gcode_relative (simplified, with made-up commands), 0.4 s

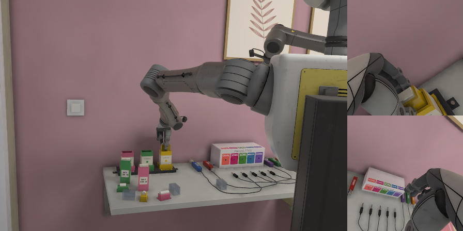R 611 93 455, 0 0 -100, 100 0 0, 104, tips 9 -10 133, 25 112 135, 7 113 135, -11 113 131. L 774 535 128, 0 -2 -100, -91 -41 1, 22, tips 15 -27 134, 26 -66 136, 7 -66 135, -11 -47 60. Camera -765 304 563, 98 12 -17, 13 -99 5

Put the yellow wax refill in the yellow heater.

T2 G91 G1 X-2.6 Y1.4 Z32.3 A-0.1 B0.1 C-0.7 S34.4
T2 M100 (thumb) -0.9 5.3 0.1
T2 M100 (index) 0.0 -7.9 0.2
T2 M100 (middle) 0.1 -7.3 0.2
T2 M100 (ring) 0.0 2.1 4.0
